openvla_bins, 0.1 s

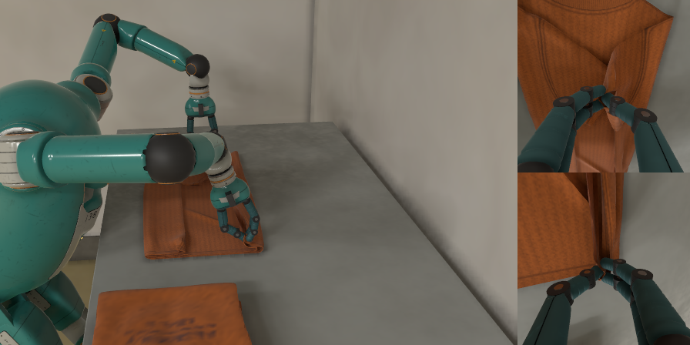R -29 145 1548, 33 85 40, 93 -36 0, 0, tips 0 -9 145, 12 3 147, -12 3 146. L -168 -88 1986, 3 92 38, 99 -9 12, 0, tips 0 6 145, 12 -5 147, -12 -6 147. Base. Camera 763, 1 -93 -38

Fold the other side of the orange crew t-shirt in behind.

127 129 128 129 128 127 0 128 128 128 128 128 128 128 128 128 122 134 129 128 128 127 0 128 128 128 128 128 128 128 128 128 128 128 128
